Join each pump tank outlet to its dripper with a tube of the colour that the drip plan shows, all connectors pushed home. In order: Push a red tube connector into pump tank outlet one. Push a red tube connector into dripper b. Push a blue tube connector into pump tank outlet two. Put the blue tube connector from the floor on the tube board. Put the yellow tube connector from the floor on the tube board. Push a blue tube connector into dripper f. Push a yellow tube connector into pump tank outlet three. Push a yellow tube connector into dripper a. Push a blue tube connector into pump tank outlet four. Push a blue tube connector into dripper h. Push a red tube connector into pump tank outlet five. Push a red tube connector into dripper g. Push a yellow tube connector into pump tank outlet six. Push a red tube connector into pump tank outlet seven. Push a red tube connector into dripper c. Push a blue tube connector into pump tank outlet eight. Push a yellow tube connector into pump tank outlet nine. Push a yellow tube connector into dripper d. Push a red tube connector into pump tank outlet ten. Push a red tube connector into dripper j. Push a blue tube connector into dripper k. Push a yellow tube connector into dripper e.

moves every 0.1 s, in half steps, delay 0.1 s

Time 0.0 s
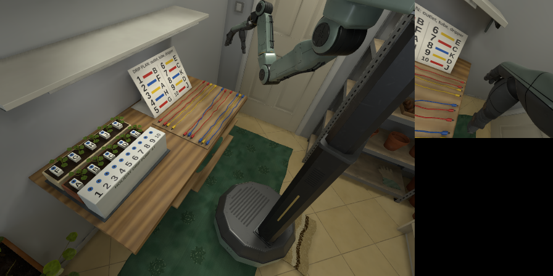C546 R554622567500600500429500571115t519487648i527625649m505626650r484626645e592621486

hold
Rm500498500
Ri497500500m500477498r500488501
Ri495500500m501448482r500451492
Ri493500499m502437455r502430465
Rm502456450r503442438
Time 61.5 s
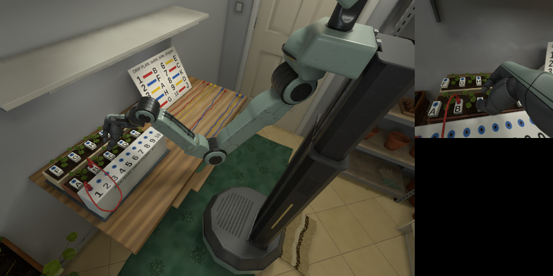C546 R418654389460585467438502578010t519535649i521577650m508552590r487548580e524669394

R572496581500494498500
R572496581500494500500
R575496582502494500500
R575496582502494498500
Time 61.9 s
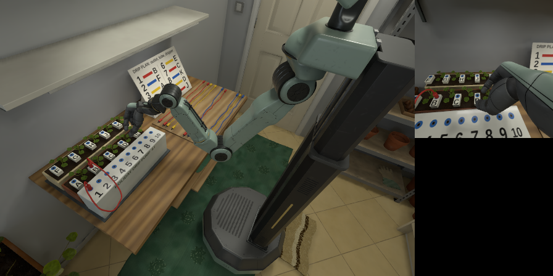C546 R435653406461585465434501575010t519535649i521577650m508552590r487548580e534674403

R574496580502494498500
R574498580502494498500
R572496581500494498500
R572496581500494500500
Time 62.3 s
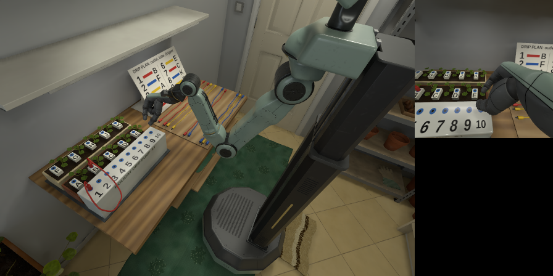C546 R451652424463586464431501572010t519535649i521577650m508552590r487548580e542677412

R572496581502494500500
R572496581502494498500
R574496578502494500500
R574494578502496502500
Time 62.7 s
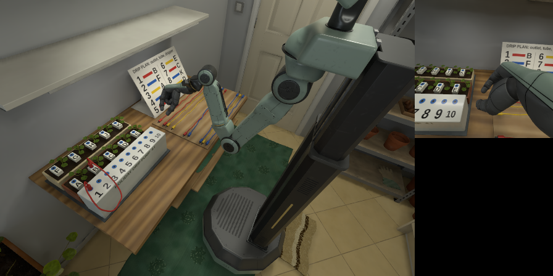C546 R468651442465586463428500569010t519535649i521577650m508552590r487548580e550678421

R574494578507500503500
R572496577511502502500
R573498574516506499500
R573500574520508498500
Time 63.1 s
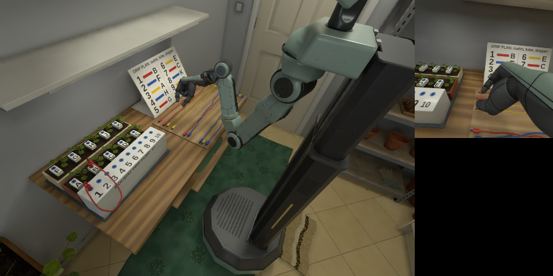C546 R484650459463587468428494569010t519535649i521577650m508552590r487548580e558678427

R573504572520506496500
R575508572517502494500t500502500
R572510570512494497500t500506500i500496501
R568510571506486499500
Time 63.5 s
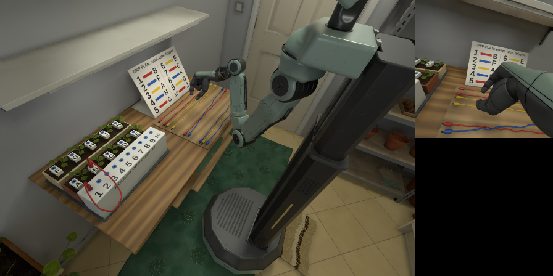C546 R501651476464591481429486569009t520537649i521577650m508552590r487548580e565679431

R570512571509486496500t500505500i501495500
R574516570517492492500t500505500i501493500
R573520566522496487500t500505498i501493498m500500499
R573522564524500480500t500501500i500498500m499500500
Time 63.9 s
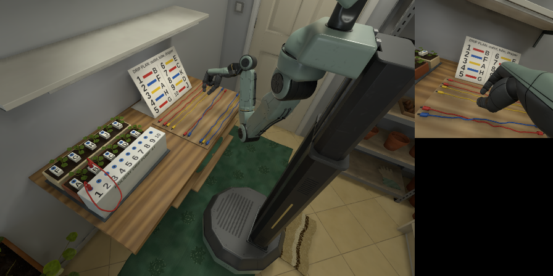C546 R517654492469594487423483561000t520544649i522570651m508552590r487548580e572677437

R571524563527500474500t499500500i500499500
R568526561527500472500t500500501
R571526563524498470500i500499500
R571526563522496469500m501500500
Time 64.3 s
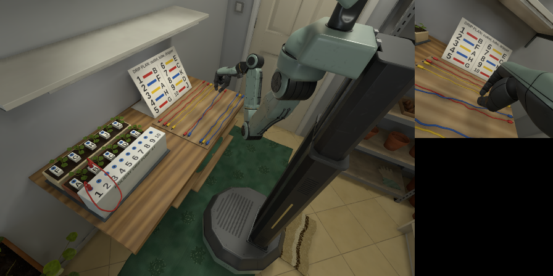C546 R534660507486599506420486558000t519545649i522567650m507552590r487548580e575676439

R571528563525498472500
R573530564528498478500
R575530562531498481500
R575532562533498481500
